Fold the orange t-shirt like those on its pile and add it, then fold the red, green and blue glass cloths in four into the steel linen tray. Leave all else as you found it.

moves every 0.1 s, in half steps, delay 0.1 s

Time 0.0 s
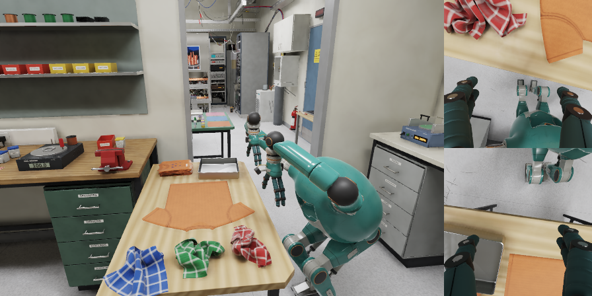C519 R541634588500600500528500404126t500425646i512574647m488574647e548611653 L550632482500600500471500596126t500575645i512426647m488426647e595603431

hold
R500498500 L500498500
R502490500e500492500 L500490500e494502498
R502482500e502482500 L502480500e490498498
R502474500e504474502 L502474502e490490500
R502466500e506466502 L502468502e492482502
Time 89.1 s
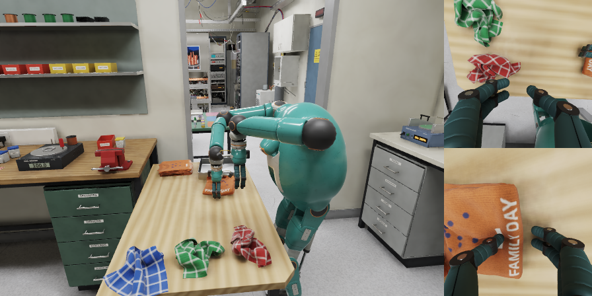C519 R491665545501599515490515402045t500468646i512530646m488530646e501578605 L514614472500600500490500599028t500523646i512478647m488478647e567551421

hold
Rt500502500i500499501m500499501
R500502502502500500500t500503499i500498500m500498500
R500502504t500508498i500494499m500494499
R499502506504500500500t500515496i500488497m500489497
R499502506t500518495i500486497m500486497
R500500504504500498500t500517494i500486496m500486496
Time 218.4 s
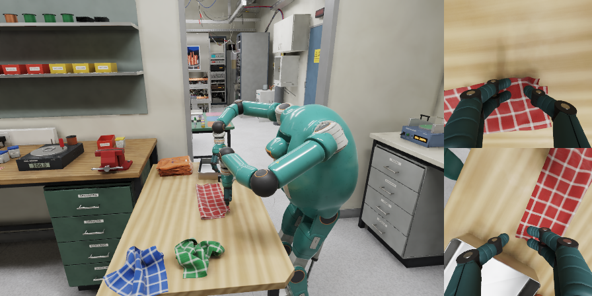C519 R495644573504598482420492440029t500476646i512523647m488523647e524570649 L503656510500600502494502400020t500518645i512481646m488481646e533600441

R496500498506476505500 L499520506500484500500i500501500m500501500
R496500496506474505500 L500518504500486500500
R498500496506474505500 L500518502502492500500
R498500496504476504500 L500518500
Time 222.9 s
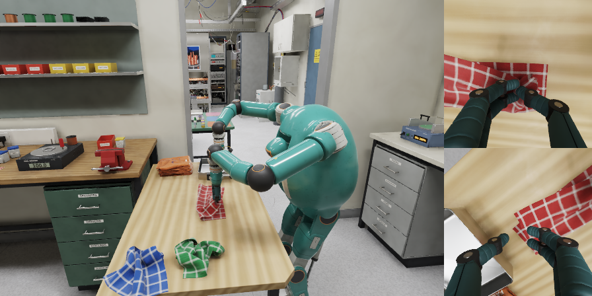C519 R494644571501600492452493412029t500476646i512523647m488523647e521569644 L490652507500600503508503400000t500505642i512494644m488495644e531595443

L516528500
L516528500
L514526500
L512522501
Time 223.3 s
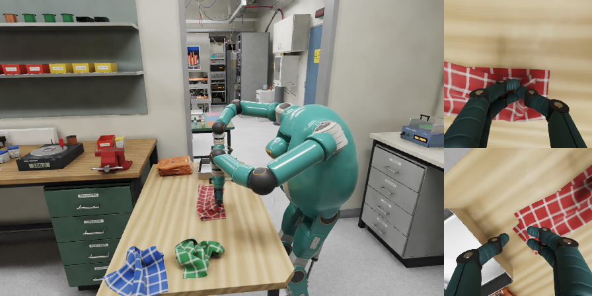C519 R494644571501600492452493412029t500476646i512523647m488523647e521569644 L493657507500600503508503400000t500505642i512494644m488495644e532598442

L512520501
L512518501
L512518501
L510516501t500480488i500517492m500516492
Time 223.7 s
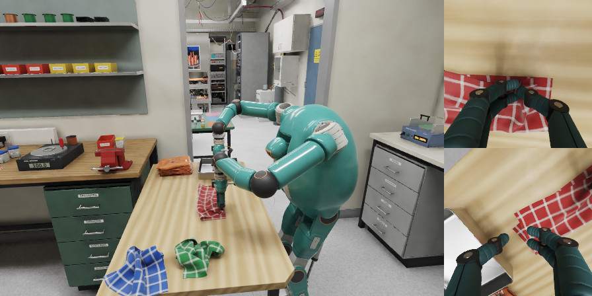C519 R494644571501600492452493412029t500476646i512523647m488523647e521569644 L495661507500600503508503400000t500505642i512494644m488495644e534601442

L506510501t500485492i500513494m500511494
Lt500488494i500511496m500509496
Lt500493497i500507498m500505498
Lt500502501i500499500m500497501
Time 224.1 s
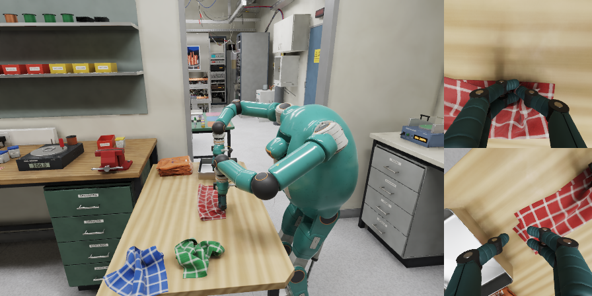C519 R494644571501600492452493412029t500476646i512523647m488523647e521569644 L497664507500600503508503400000t500506642i512494644m488495644e534602441

Lt500508503i500493502m500492502
Lt500509503i500492502m500491502
Lm500493502
Lt500506501i500495500m500494501
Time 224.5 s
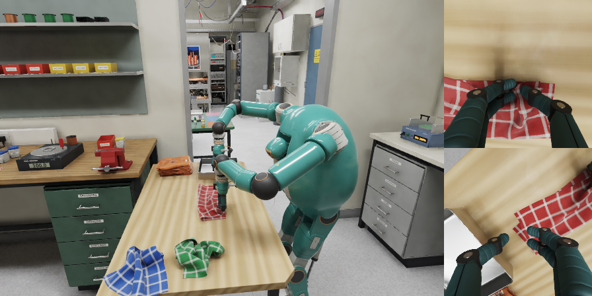C519 R494644571501600492452493412029t500476646i512523647m488523647e521569644 L497664507500600503508503400008t500513645i512488646m488488646e534602441

Li500497500
Lt500502500
Lm500499500
Lt500503500i500497500m500497500
hold
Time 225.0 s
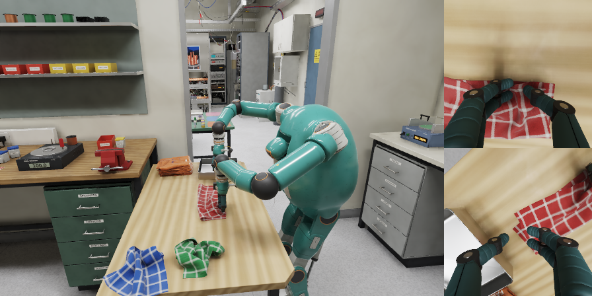C519 R494644571501600492452493412029t500476646i512523647m488523647e521569644 L497664507500600503508503400016t500517645i512484646m488484646e534602441

Li500497500
hold
L500498500t500501500m500499500
L500486500498508500500m500499500
L498474500498514500500t500501500i500499500
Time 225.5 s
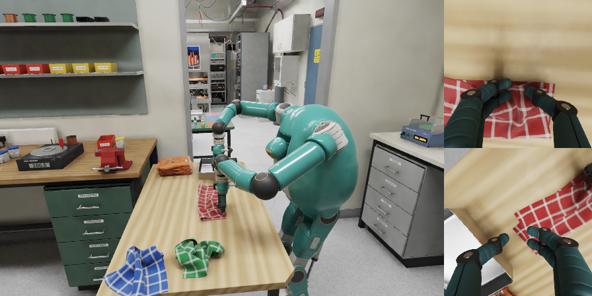C519 R494644571501600492452493412029t500476646i512523647m488523647e521569644 L497664507500600503508503400021t500520645i512481647m488482646e534602441

L498468498498518500500m500499500
L500468498498518500500t500501500m500499500
L498468498500520500500
L498466498500520500500t500501500i500499500m500499500
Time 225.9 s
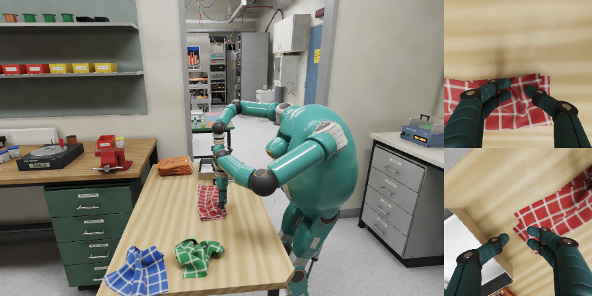C519 R494644571501600492452493412029t500476646i512523647m488523647e521569644 L497658507500600501496501400023t500521645i512480647m488481646e533598441

L498468496498518500500
L498466498498518500500t500501500m500499500
L498466498498518500500
L498470498498518500500
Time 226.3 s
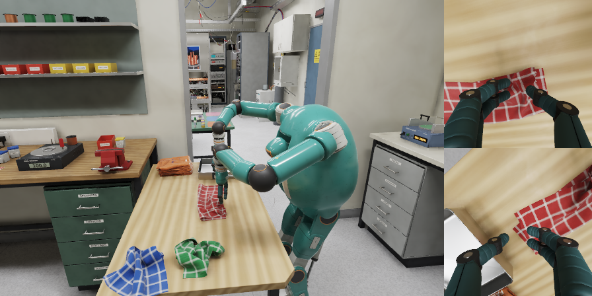C519 R494644571501600492452493412029t500476646i512523647m488523647e521569644 L496650506500600501482501402025t500522645i512479647m488480646e532594441

L500482500
L500494500500504500500
hold
hold
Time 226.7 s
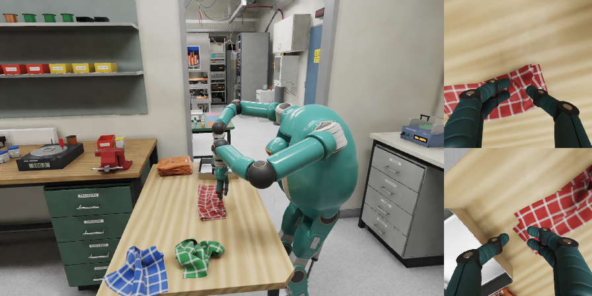C519 R494644571501600492452493412029t500476646i512523647m488523647e521569644 L496646506500600500473500404026t500522645i512479647m488479647e531591441

R501510492502490500500t500501500i500499500m500499500 L498508498500492500500t500501500i500499500m500499500
R502524482502478502500 L497518494502486500500t500502500i500498500m500498500
R501536474504470502500 L495528489502480500500
R501540470504464502500t500501500 L493530487502476500500t500502500i500498500m500498500
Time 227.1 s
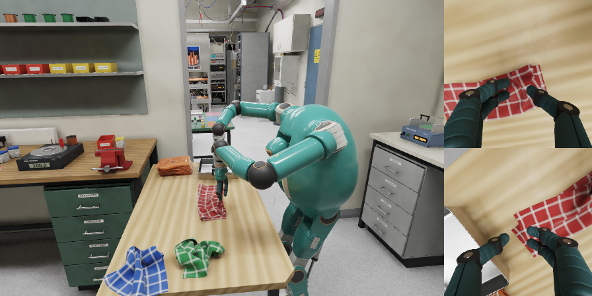C519 R494646570501600492459493409028t500477646i512522647m488522647e519570642 L496648506500600500478501402027t500523645i512479647m488478647e531592440

R504542468506462503500i500499500m500499500 L493532489502474500500
R503542470506462503500i500500501 L493532489502474500500t500502500i500498500m500498500
R503536472504466502500t500501500i500498500m500498500 L495528491502478500500t500501500
R502530480502474502500m500499500 L497522492502482498500
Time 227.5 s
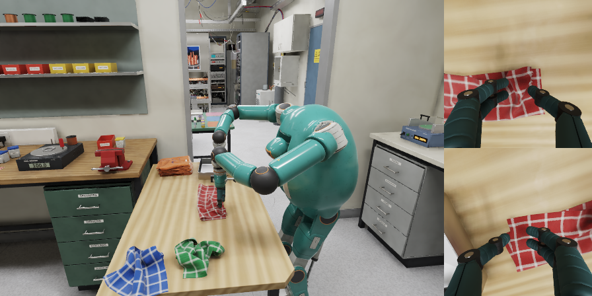C519 R495655563501600496485497401026t500478646i512522647m488521647e515576634 L495655503500600502496502400031t500525645i512477647m488476647e533596439

R501524488502486502500 L496518496
R500522496 L498518498
R500522500 L502520500
R500526500 L502522500
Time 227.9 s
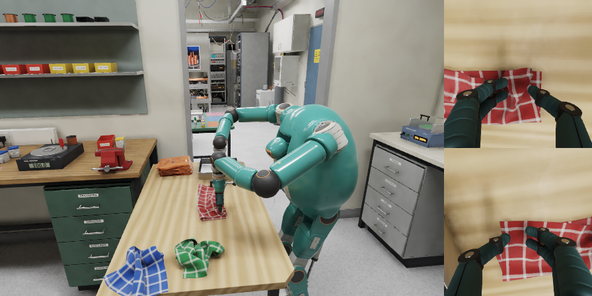C519 R495660560500600498498498400024t500479646i512520647m488520647e513579631 L494658502500600503505503400033t500526645i512476647m488476647e535599439

R500526500 L500522502
R500520500 L498518500
L500510500
R500504500
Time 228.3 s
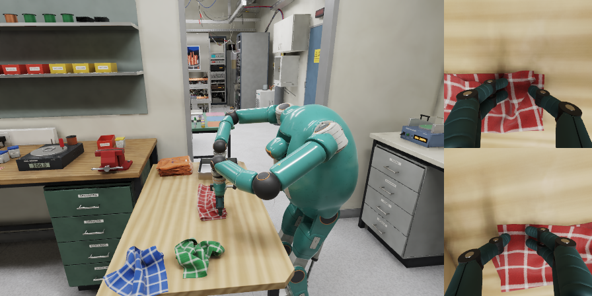C519 R495665560500600498498498400024t500479646i512520647m488520647e513582630 L494663502500600503504503400033t500526645i512476647m488475647e535601439

hold
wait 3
Rt500501499 Li500501500
Rt500506498i500497499m500496499 Lt500495499i500504499m500504499
Rt500510497i500493498m500493498 Lt500489497i500508498m500508498
